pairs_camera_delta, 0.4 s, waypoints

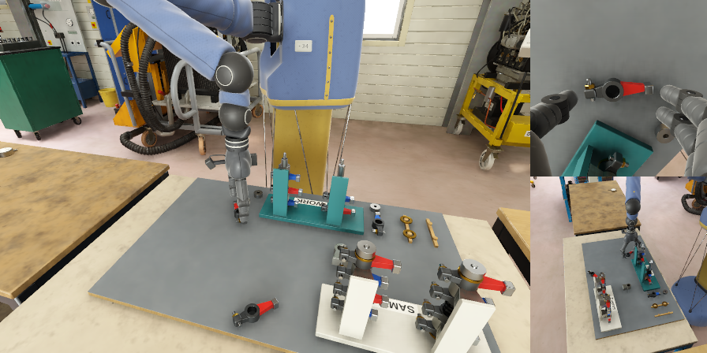R -70 76 801, 1 85 52, -20 -51 84, 102, tips 0 -63 176, 15 62 178, -15 61 178. Base. Camera 525, -1 -86 -51

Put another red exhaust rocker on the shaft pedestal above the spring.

position x=+0 y=+14 z=+8 rotation rx=-0.4 ry=+0.0 rz=+0.1 grip=+1 thumb thumb_x=+0 thumb_y=+0 thumb_z=+0 index index_x=+0 index_y=+1 index_z=+0 middle middle_x=+0 middle_y=+0 middle_z=+0 | base forward=+0 left=+0 turn_left=+0.0
